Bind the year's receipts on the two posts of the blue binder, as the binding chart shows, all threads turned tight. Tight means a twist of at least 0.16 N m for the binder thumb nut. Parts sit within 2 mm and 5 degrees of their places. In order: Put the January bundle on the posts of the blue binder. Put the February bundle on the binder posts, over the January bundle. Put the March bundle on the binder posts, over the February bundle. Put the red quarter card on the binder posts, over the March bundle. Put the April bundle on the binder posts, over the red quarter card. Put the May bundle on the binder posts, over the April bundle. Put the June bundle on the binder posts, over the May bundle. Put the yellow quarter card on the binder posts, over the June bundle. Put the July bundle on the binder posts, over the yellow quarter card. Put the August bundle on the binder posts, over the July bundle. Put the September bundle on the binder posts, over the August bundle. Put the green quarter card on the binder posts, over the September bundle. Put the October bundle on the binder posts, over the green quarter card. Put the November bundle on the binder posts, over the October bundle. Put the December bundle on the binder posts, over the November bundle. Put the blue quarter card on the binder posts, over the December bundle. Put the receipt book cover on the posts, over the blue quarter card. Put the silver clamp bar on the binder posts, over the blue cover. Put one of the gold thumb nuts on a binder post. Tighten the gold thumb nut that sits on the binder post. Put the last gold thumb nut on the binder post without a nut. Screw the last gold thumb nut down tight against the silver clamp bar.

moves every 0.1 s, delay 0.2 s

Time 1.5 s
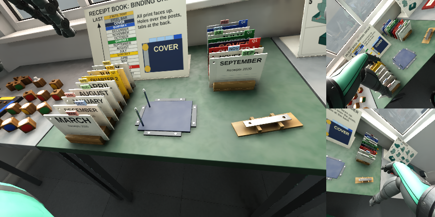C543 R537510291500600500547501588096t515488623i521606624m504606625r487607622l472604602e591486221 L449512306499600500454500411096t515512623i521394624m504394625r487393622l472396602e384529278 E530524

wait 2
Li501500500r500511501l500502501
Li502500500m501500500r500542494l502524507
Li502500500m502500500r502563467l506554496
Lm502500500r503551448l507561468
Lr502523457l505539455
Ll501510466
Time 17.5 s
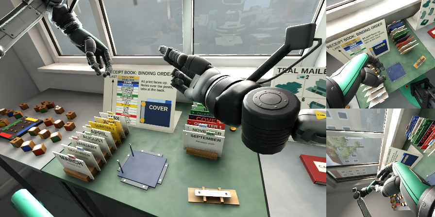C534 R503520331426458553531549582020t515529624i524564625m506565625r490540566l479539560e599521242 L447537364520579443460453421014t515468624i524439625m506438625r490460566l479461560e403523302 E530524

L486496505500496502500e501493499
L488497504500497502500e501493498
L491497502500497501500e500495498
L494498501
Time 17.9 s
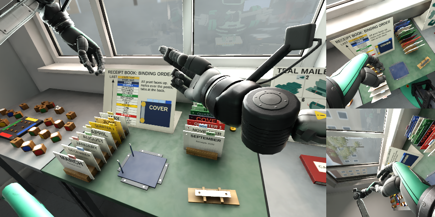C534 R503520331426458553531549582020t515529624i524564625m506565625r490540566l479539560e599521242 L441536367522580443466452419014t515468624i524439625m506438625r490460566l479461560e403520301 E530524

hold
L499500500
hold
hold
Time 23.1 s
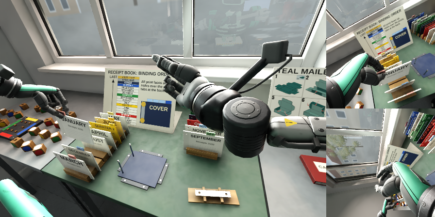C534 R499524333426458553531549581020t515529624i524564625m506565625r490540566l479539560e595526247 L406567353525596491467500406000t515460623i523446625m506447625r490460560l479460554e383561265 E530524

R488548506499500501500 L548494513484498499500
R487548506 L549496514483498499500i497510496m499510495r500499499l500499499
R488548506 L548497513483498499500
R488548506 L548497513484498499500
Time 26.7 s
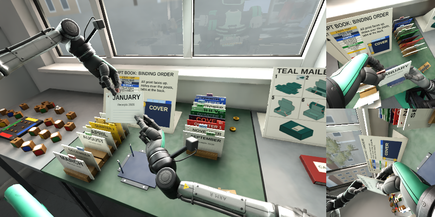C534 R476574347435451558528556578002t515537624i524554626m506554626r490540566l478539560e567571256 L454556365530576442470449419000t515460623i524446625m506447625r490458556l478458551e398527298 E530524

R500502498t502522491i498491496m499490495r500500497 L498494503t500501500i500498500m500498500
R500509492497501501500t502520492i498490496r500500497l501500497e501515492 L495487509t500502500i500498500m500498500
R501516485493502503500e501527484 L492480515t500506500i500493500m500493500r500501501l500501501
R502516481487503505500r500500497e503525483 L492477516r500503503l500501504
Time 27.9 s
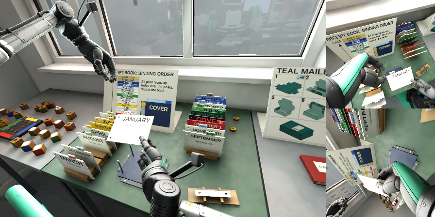C534 R478586332448480583520591535000t515540624i523554625m506553625r490540557l479540552e571579250 L449546373530575441470449419016t515469625i524437626m506438625r490460564l479461559e406520304 E530524

R503515484479504507500
R502521491486503505500r500502499l500501500
R501524497
R501517499
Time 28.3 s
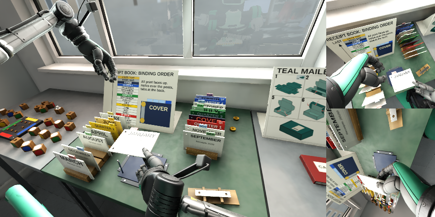C534 R480593325454504589511599502000t515540624i523554625m506553625r490541556l478541551e571579250 L449545373530575442470449419016t515468625i524437626m506438625r490460565l478461560e406520304 E530524

hold
R500499500500500500500
hold
R500500500
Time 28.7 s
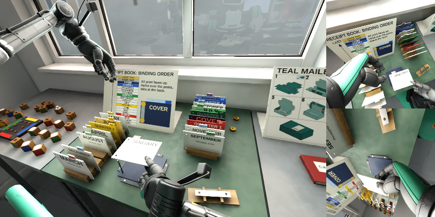C534 R481600324455507589510599497000t515540624i523554625m506553625r490543556l478542551e571581248 L449545373530575442470449419016t515468625i524437626m506438625r490460565l478461560e406520304 E530524

R500503500501500499500
R500506500502499498500
R499508500
R500508499502499499500
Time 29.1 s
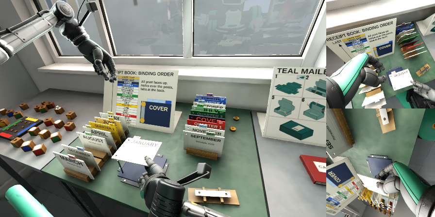C534 R481600324455507589510599497000t515540624i523554625m506553625r490543556l478542551e571581248 L449545373530575442470449419016t515468625i524437626m506438625r490460565l478461560e406520304 E530524

R500507499
R500507500
R500507500
R500506499
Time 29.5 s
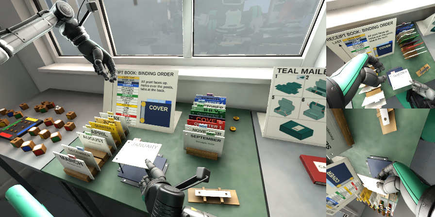C534 R480603324454506589512599499000t515540624i523554625m506553625r490543556l478542551e571582248 L449545373530575442470449419016t515468625i524437626m506438625r490460565l478461560e406520304 E530524

R500504499
Rt501519492
hold
hold
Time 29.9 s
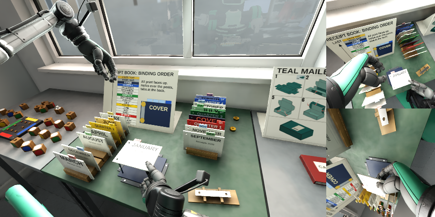C534 R480606324454506589512599499000t516540624i523554625m506553625r490543556l478542551e571583247 L449545373530575442470449419016t515468625i524437626m506438625r490460565l478461560e406520304 E530524

R501499500
R502499499
R502500500
hold
R500500502
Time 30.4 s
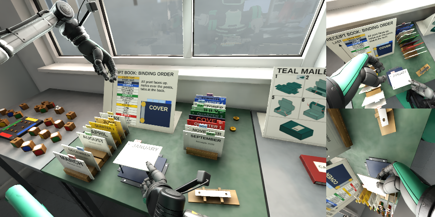C534 R481606323454506589512599499000t515540624i523554625m506553625r490543556l478542551e572582247 L449545373530575442470449419016t515468625i524437626m506438625r490460565l478461560e406520304 E530524

hold
R498500500
hold
R499500499
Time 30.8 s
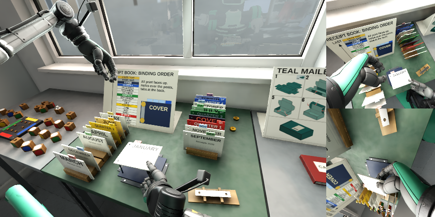C534 R481606324454506589512599499000t515540624i523554625m506553625r490543556l478542551e572582247 L449545373530575442470449419016t515468625i524437626m506438625r490460565l478461560e406520304 E530524

R500500498
hold
R501500499
hold
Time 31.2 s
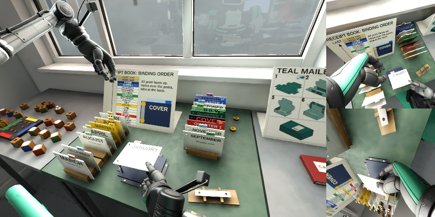C534 R480607324454506589512599499000t515540624i523554625m506553625r490543556l478542551e571583247 L449545373530575442470449419016t515468625i524437626m506438625r490460565l478461560e406520304 E530524

R500499501
hold
hold
hold
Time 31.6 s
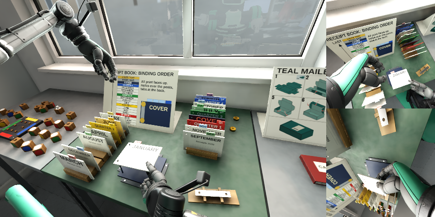C534 R481607324454506589512599499000t515540624i523554625m506553625r490543556l478542551e571583247 L449545373530575442470449419016t515468625i524437626m506438625r490460565l478461560e406520304 E530524

R500509500499500497500
R499518501499500494500
R498522501499500493500e491504500
R498521501498500492500e490505500
R498514501495500491500e487504501
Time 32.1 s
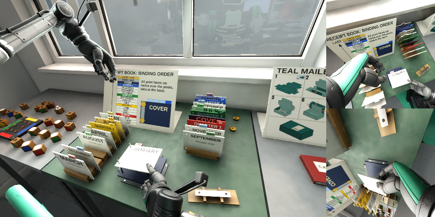C534 R481610324455509589516599498000t515540624i523554625m506553625r490543556l478542551e570583247 L449545373530575442470449419016t515468625i524437626m506438625r490460565l478461560e406520304 E530524

R498506501492500491500t499518492e485504502
R499501502492500492500e488500504
R499500501493500494500t499513495i498490496m500493496
R499498501496500497500t499504499i499496499m500498499
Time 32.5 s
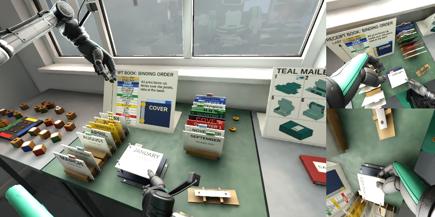C534 R480617324456520588528596492000t516541623i524556626m506552625r490543556l478542551e565585248 L449545373530575442470449419016t515468625i524437626m506438625r490460565l478461560e406520304 E530524

R498498501t500499500i500500499m499500500
R498499501t500498500i500501500m499501500
Rt500497500i500501499m500501499
Rt500497500i500501500m500502499
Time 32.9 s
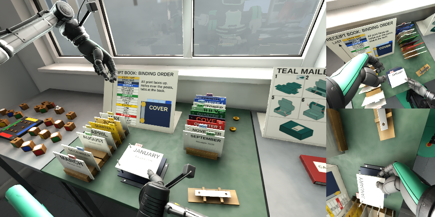C534 R480617324457528586533593486000t517540623i524557626m506554625r490543556l478542551e563584249 L449545373530575442470449419016t515468625i524437626m506438625r490460565l478461560e406520304 E530524

Rt499495501i500503500m500506500r500499501l500499501
R506500500t499495501r500499502l500500503
R513501499m501506501r500498506l500499504
R517501498m501505501r500499504l501498506
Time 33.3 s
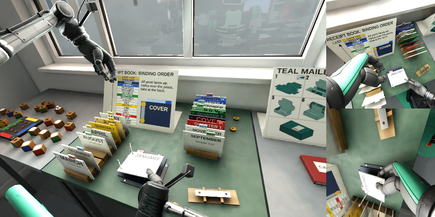C534 R480617325457528586533593486005t517537623i524559626m506555625r490543556l478542551e562584249 L449545373530575442470449419016t515468625i524437626m506438625r490460565l478461560e406520304 E530524

R516501498t499499500
R515501499m500503500r500498503l500500502
R515500498500500499500r500498503l500500502
R510493495502499499500r500499503
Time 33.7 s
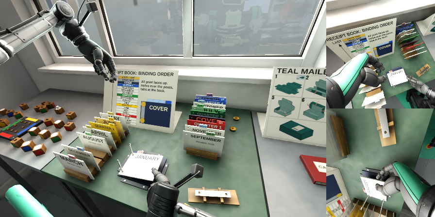C534 R486617324457528586533593486014t516533624i524562626m506561625r490541561l478540557e568584248 L449545373530575442470449419016t515468625i524437626m506438625r490460565l478461560e406520304 E530524

R505487492506498499500t500498500i500501499m500504500
R502488495511496499500m500501500r500501501
R500492501514495498500t500498500i500502500r500501501
R500495504516494498500r500501501
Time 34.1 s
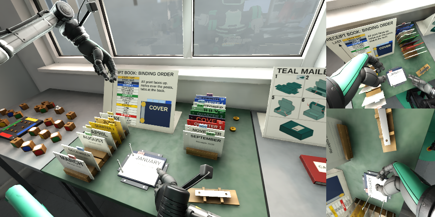C534 R490615322456525586534593490016t515532624i524562626m506564625r490539564l478540559e573583246 L449546373530575441470449419016t515468625i524437626m506438625r490460565l478461560e406520304 E530524

R500496504516494498500t500499500i500502500
R501497503514495498500t500499500r500500501
R500497502510496498500
R500498501506497499500
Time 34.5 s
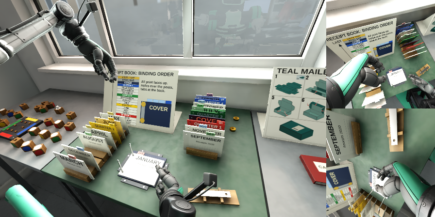C534 R490611323450508586537592513019t515530624i524564625m506564625r490540565l478540559e577583244 L449545373530575442470449419016t515468625i524437626m506438625r490460565l478461560e406520304 E530524

hold
hold
hold
R500488499
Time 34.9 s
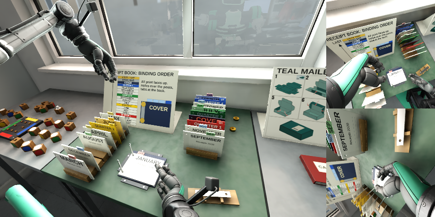C534 R490610324446500584537590524020t515530624i524564625m506564625r490540566l478540559e578583243 L449545373530575442470449419016t515468625i524437626m506438625r490460565l478461560e406520304 E530524

R500477499
R500473500
R500477500
R500486500
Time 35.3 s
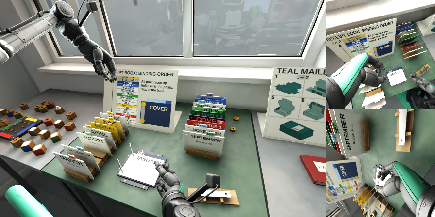C534 R490607324446500584537590524020t515530624i524564625m506564625r490540566l478540559e579581244 L449545373530575442470449419016t515468625i524437626m506438625r490460565l478461560e406520304 E530524

R500495500
hold
hold
hold
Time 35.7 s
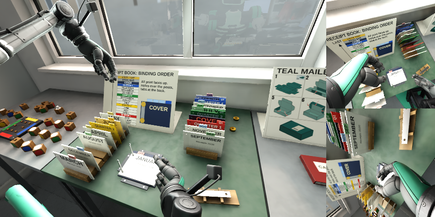C534 R490600324446500584537590524020t515530624i524564625m506564625r490540566l478540559e580579245 L449545373530575442470449419016t515468625i524437626m506438625r490460565l478461560e406520304 E530524

B503509501
B507523502
L497502503 B510534502
B510534502
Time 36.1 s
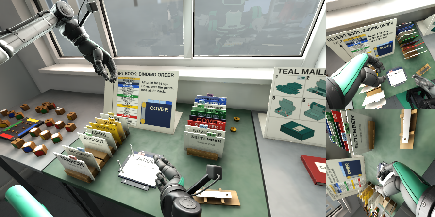C533 R489599324446499584537590524020t515530624i524564625m506564625r490540566l478540559e579579246 L449544373529576442470450419016t515468625i524437626m506438625r490460565l478461560e406521304 E530524

B507526502
hold
hold
hold
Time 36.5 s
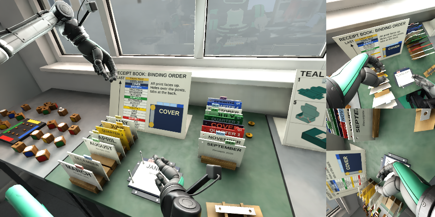C534 R490600323446501584538590523020t515530624i524564625m506564625r490540566l478540559e582579243 L449547372531575441470449420016t515468625i524437626m506438625r490460565l478461560e408520301 E530524

hold
hold
hold
hold
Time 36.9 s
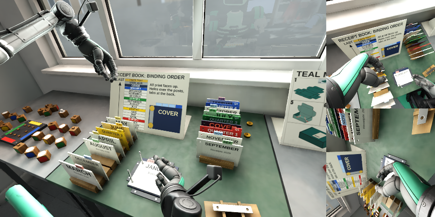C534 R490599324446500584537590524020t515530624i524564625m506564625r490540566l478540559e579579245 L450545373530576442470449419016t515468625i524437626m506438625r490460565l478461560e406520304 E530524

hold
hold
hold
hold
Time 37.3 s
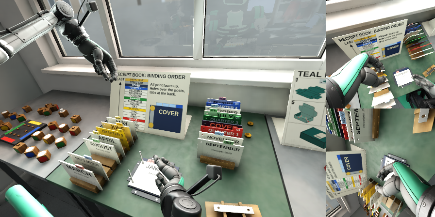C534 R490599324446500584537590524020t515530624i524564625m506564625r490540566l478540559e579579246 L449545373530575442470449419016t515468625i524437626m506438625r490460565l478461560e406520304 E530524

E507510
E521530
E533547
E533548
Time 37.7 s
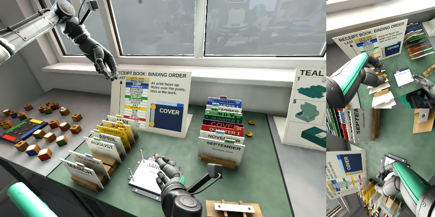C535 R491599324447500585538590523020t515530624i524564625m506564625r490540566l478540559e580579244 L451545374529575441469449420016t515468625i524437626m506438625r490460565l478461560e407520305 E531525

hold
hold
hold
hold
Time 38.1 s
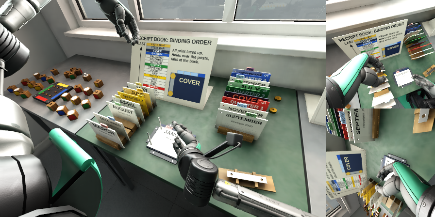C544 R503595326458500591540590519020t515530624i524564625m506564625r490540566l478540559e582575236 L470541380522575438459449424016t515468625i524437626m506438625r490460565l478461560e418516317 E538535

hold
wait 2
L515499499503500499500
L531499499507500499500
L543499499510499498500
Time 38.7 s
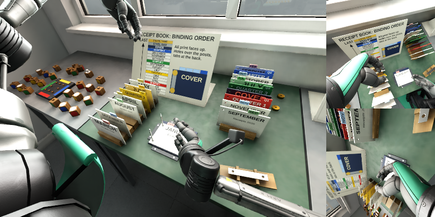C544 R504595326458500591540590518020t515530624i524564625m506564625r490540566l478540559e582575236 L472541380522576438459450424016t515468625i524437626m506438625r490460565l478461560e419516318 E538536

L549499499512499498500
L552498499513499497500
L552498498513499497500e510491503
L552499498512499497500
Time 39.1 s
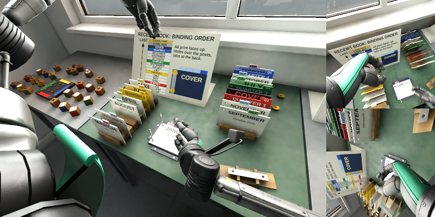C544 R504595326458500591540590518020t515530624i524564625m506564625r490540566l478540559e582575236 L491541380524584450458463417016t515468625i524437626m506438625r490460565l478461560e420516319 E538536

L552499498512499497500
L552499499513499497500
L552499499513499497500
L552499499513499497500e524487504
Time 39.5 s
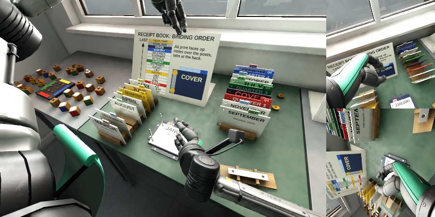C544 R504595326458500591540590518020t515530624i524564625m506564625r490540566l478540559e582575236 L510541380527589464458477412016t515468625i524437626m506438625r490460565l478461560e426512320 E538536

L553499498513499497500e526487503
L552498498513498497500
L552499498513498497500
L552499499513499497500
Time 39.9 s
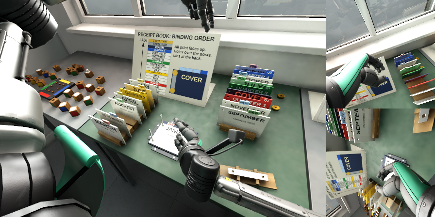C544 R504595326458500591540590518020t515530624i524564625m506564625r490540566l478540559e582575236 L535541380531594483459497409016t515468625i524437626m506438625r490460566l478461560e436507322 E538536

L552499499513499497500e539490500
L552500500513499497500e542491498
L552503500513499498500e543495496
L549512503512499498500e544503497
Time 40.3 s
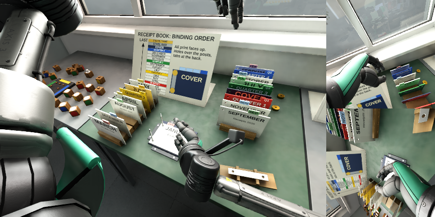C544 R504595326458500591540590518020t515530624i524564625m506564625r490540566l478540559e582575236 L558541380534594500460515409016t515468625i524437626m506438625r490460566l478461560e451504323 E538536

L545520506510499497500i500501500e542509497
L535532511508499498500e537515498
L526540514506499498500
L517545515504500499500
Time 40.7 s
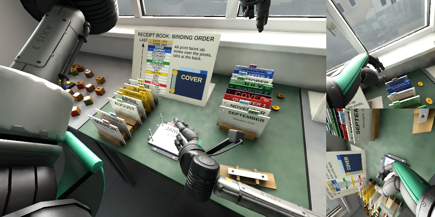C544 R504595326458500591540590518020t515530624i524564625m506564625r490540566l478540559e582575236 L578548382537592514462529412016t515468625i524438626m506438625r490460566l478461560e469505322 E538536

L511548516e518536505
L507549517e516536503
L505549517m500501500e518532499
L505539514
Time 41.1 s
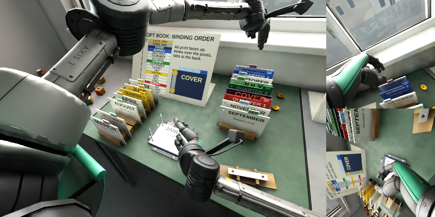C544 R504595326458500591540590518020t515530624i524564625m506564625r490540566l478540559e582575236 L584565388537591518462533413015t515468625i524438626m506438625r490460566l478461560e480516323 E538536

L504530511
L501516507
hold
hold
